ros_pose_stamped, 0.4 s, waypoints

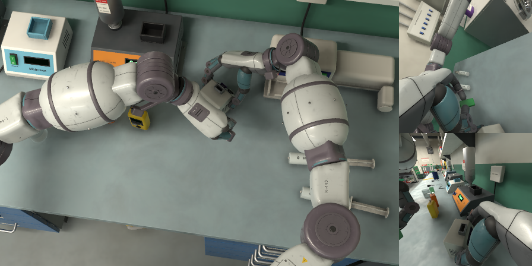R 853 -230 58, -47 33 -81, 58 82 0, 70, tips 22 12 153, 30 102 155, 6 103 154. L 737 -245 151, 42 -30 -86, 62 79 3, 6, tips 25 -38 133, 27 -73 135, 9 -55 83. Camera 267 -279 1312, 34 7 -94, 15 -99 -2
right_pose: {position: {x: 0.8533, y: -0.2298, z: 0.0575}, orientation: {x: -0.288, y: -0.908, z: -0.092, w: 0.290}}
right_gripper: {position: 0.0701}
right_thumb: {thumb_x: 0.0223, thumb_y: 0.0123, thumb_z: 0.1533}
right_index: {index_x: 0.0297, index_y: 0.1024, index_z: 0.1547}
right_middle: {middle_x: 0.0058, middle_y: 0.1032, middle_z: 0.1541}
left_pose: {position: {x: 0.7373, y: -0.2448, z: 0.1513}, orientation: {x: 0.318, y: 0.910, z: -0.074, w: 0.257}}
left_gripper: {position: 0.0059}
left_thumb: {thumb_x: 0.0247, thumb_y: -0.0377, thumb_z: 0.1332}
left_index: {index_x: 0.0267, index_y: -0.0732, index_z: 0.1354}
left_middle: {middle_x: 0.0088, middle_y: -0.0548, middle_z: 0.0832}

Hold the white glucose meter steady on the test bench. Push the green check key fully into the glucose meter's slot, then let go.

right_pose: {position: {x: 0.8534, y: -0.2297, z: 0.0576}, orientation: {x: -0.288, y: -0.908, z: -0.092, w: 0.291}}
right_gripper: {position: 0.0555}
right_thumb: {thumb_x: 0.0223, thumb_y: 0.0273, thumb_z: 0.1523}
right_index: {index_x: 0.0295, index_y: 0.0930, index_z: 0.1541}
right_middle: {middle_x: 0.0065, middle_y: 0.0984, middle_z: 0.1542}
left_pose: {position: {x: 0.7990, y: -0.2375, z: 0.1558}, orientation: {x: 0.287, y: 0.864, z: -0.123, w: 0.394}}
left_gripper: {position: 0.0000}
left_thumb: {thumb_x: 0.0250, thumb_y: -0.0431, thumb_z: 0.1308}
left_index: {index_x: 0.0277, index_y: -0.0687, index_z: 0.1334}
left_middle: {middle_x: 0.0088, middle_y: -0.0557, middle_z: 0.0792}
